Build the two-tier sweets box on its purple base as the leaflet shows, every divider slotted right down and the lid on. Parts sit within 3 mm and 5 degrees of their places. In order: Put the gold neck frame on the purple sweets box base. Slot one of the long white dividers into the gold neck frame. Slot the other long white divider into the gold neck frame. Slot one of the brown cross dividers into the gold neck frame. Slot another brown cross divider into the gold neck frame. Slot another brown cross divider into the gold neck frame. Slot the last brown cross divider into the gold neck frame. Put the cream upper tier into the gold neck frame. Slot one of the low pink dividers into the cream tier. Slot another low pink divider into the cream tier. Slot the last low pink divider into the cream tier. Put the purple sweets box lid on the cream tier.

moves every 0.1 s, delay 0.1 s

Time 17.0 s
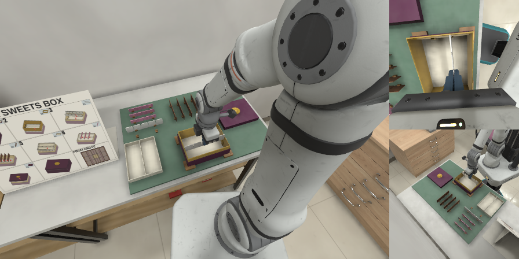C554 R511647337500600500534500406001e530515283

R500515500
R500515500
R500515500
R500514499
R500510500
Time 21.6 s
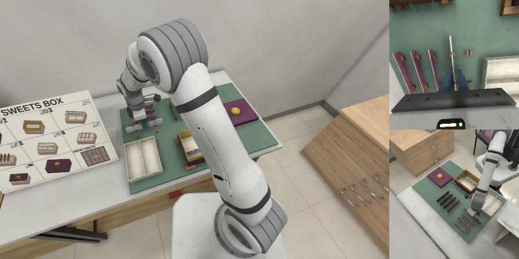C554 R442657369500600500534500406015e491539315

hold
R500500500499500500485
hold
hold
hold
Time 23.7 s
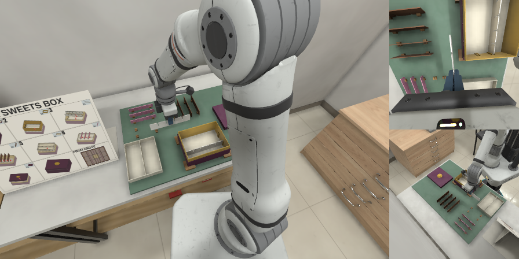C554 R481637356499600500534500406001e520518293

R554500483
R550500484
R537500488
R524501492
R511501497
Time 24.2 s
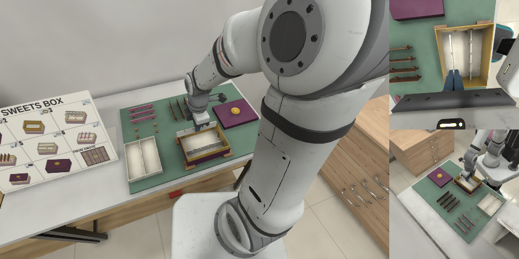C554 R505638348499600500534500406001e529515284

R504500500
hold
hold
R500503500
R500507500499500500500
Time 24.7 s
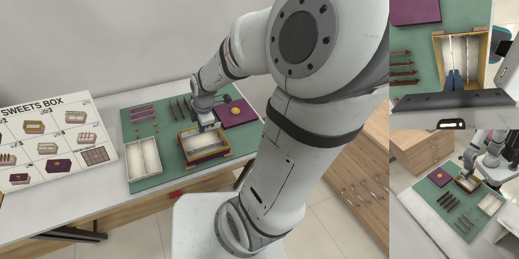C554 R507638347500600500534500406001e530515284

R500510500
R500512500
R500514500
R500516500
R500517500
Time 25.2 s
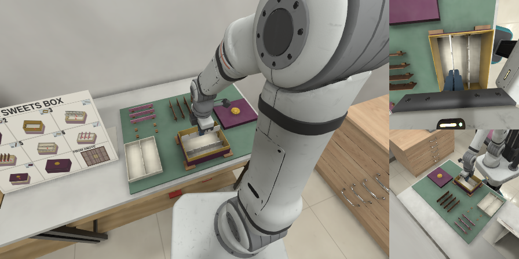C554 R507644347500600499534499406001e528516288

R500515500
R500515500
R500515500
R500515500
R501514500
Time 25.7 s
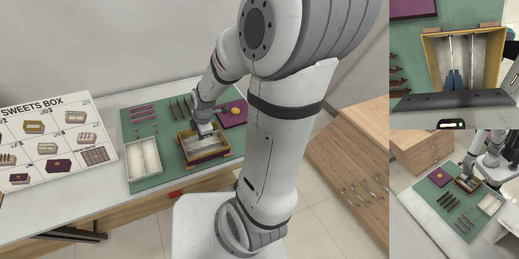C554 R507653347500600499534499406001e525519297

R501511500
R500507500
hold
hold
R500502500500500499514
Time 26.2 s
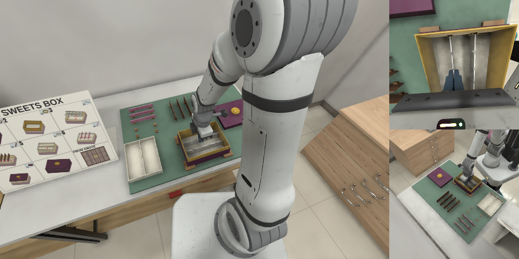C554 R507656347500600499534499406001e524520300

hold
hold
hold
hold
hold
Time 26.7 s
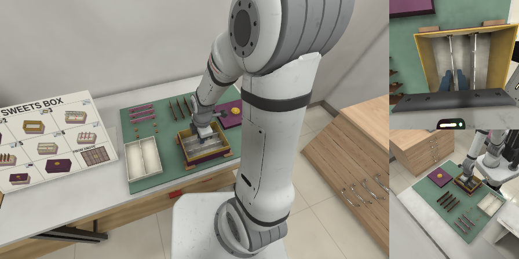C554 R507657347501600499534499406015e524520300

R500494500
R500487500
R500477500
R499470503500498501500
R499468510500491500500
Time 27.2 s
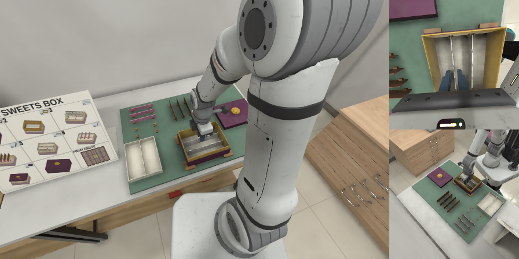C554 R507648348500600500535500406015e527517293

R498473519500484500500
R497484529500477500500
R496495535500472500500
R496502538500470500500
R496505538500469500500
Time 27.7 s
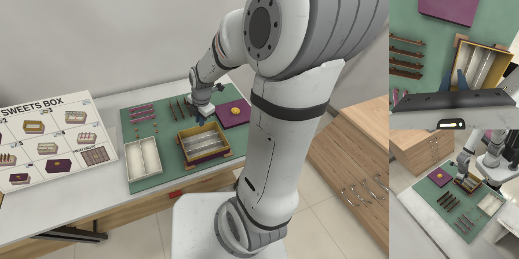C554 R506641361500600500567500425015e527518295

R496506537500469500500
R496507537501470500500
R496507537501470500500
R496506538501469500500
R495505538501469500500
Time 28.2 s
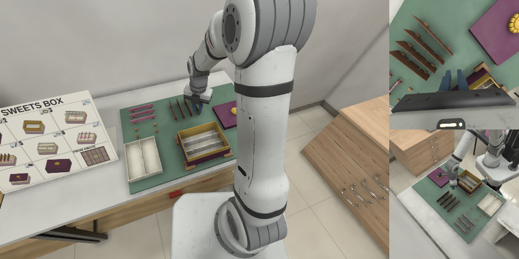C554 R503644383500600499598500478015e523527314

R496505537501470500500
R496504536501471499500
R497503533500473499500
R497502525500479500500
R498501516501487501500
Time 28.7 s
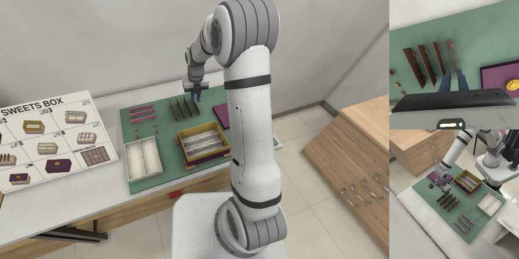C554 R502646401500600499596500528015e521535326

R499500507501494500500
hold
hold
hold
R500505500
R500511500
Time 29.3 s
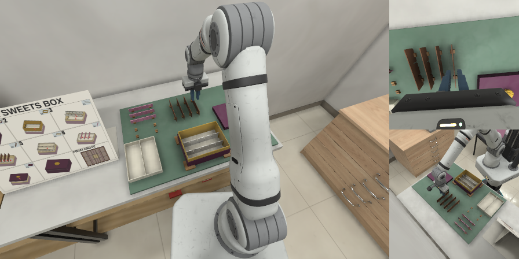C554 R501647403500600500594500533015e520537328

R500516500499500500500
R500518500
R500516501
R500513500
R500509499
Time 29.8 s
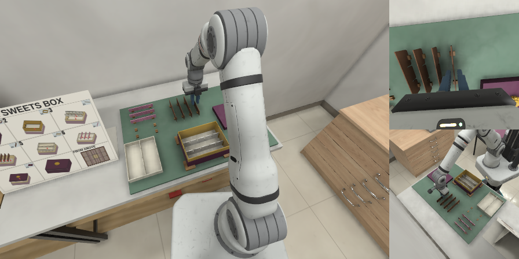C554 R501655403500600499594500533015e519540332

hold
R500501500
R500500500500500500485
hold
hold
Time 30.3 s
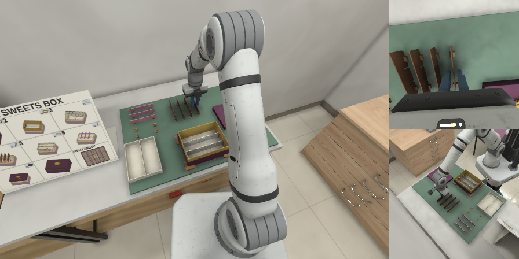C554 R501657403500600499594500533012e519541332

hold
hold
hold
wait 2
R500493500
R501484498
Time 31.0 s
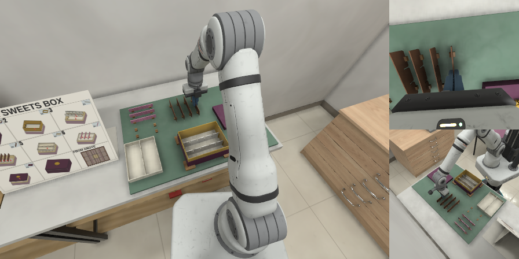C554 R501656403500600499594500533001e519540332

R504472490
R507464479
R513462464
R518467451
R520480444500499500500
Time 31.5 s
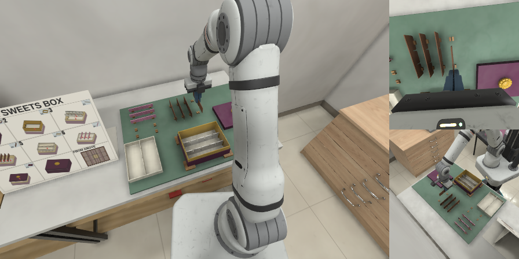C554 R506639389500600500594500533001e524527315

R520492443
R521499443
R521500443
R520500444
R519500449500500500500
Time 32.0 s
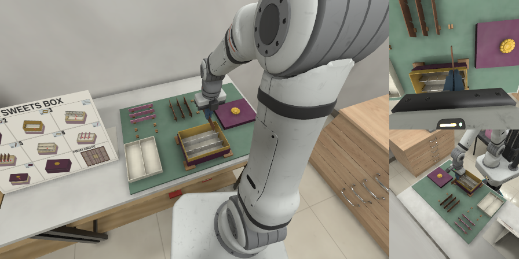C554 R516637361500600500594500534001e530518295

R515500462
R509500475
R504501488
hold
hold
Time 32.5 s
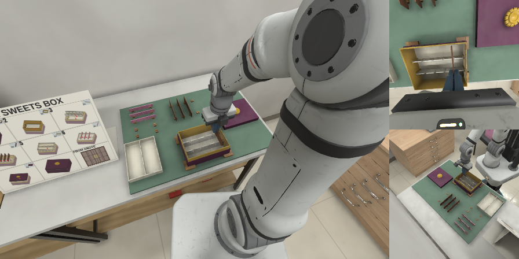C554 R522637346500600500594500534001e534514280

hold
R500503501499500500500
R500507500
R500510500
R500512500
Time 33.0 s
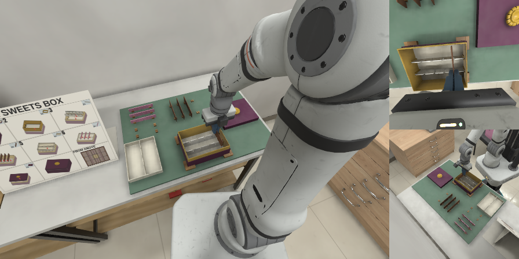C554 R522640346500600499594500534001e533515283

R500516500
R500518500
R500519500
R500517500
R500516500
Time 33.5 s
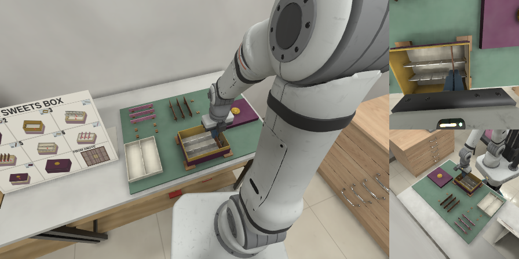C554 R521649347500600499594500534001e532517291

R500514499
R500513499
R500512500
R500509500
R501505500
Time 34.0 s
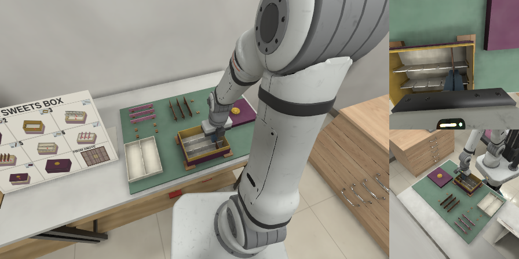C554 R521655346500600499594500534001e531518297

hold
R500502500
hold
hold
R500502500500500500514
hold
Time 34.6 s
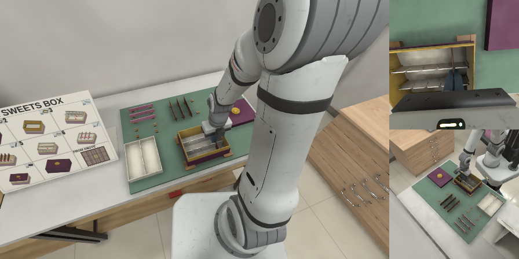C554 R522656347500600499594500534001e530519298

hold
R500500500
hold
hold
hold
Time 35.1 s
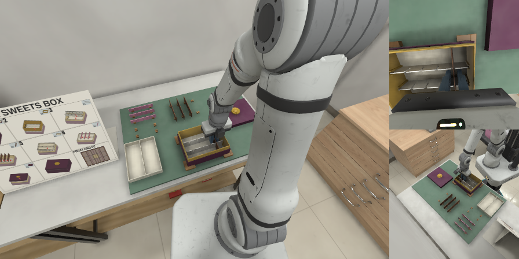C554 R522656346500600499594500534015e530519298

R500491500
R499481501
R496469507
R490464517
R482472532
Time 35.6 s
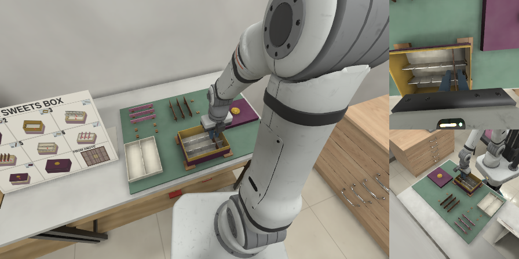C554 R520645350500600499594500534015e531516290

R475485545
R470496553
R468500555
R469503555
R469506555
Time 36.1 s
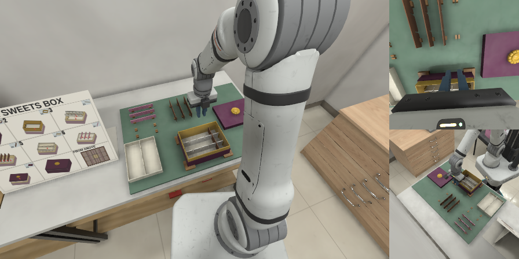C554 R505641377500600499594500534015e524523308

R470509553
R472510549
R479509537
R486507524
R493503511502500501500
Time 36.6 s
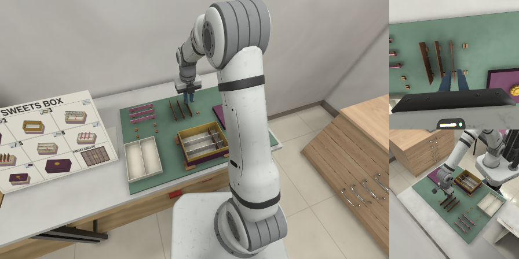C554 R492646399500600499594500534015e516536326

hold
hold
hold
hold
R501505500
R501511500499501499500
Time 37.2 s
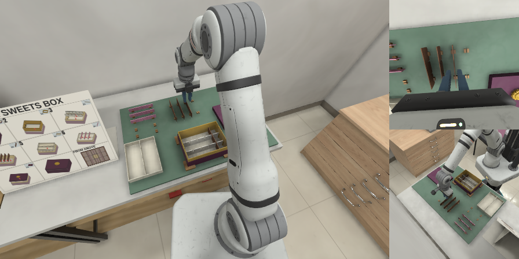C554 R492646400500600500594500534015e516536326

R501517500
R500519500
R500517500
R500513500
R500509499
